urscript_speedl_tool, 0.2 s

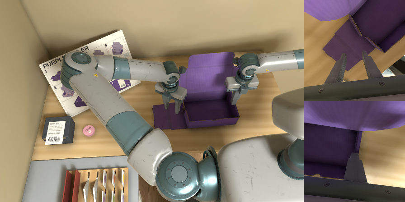R 355 993 659, 1 100 1, 100 -1 8, 0. L 62 980 618, 8 100 2, 85 -6 -52, 45. Base. Camera 1081, -3 83 56, 100 3 0

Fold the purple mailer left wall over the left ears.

speedl(in_tool([0.002, 0.000, 0.001, 0.00, 0.00, 0.00]), a=5) # right
rq_move(255) # right
speedl(in_tool([-0.025, -0.110, 0.056, 0.03, -0.01, -1.49]), a=5) # left
rq_move(153) # left
set_base([0.000, 0.000, 0.00])
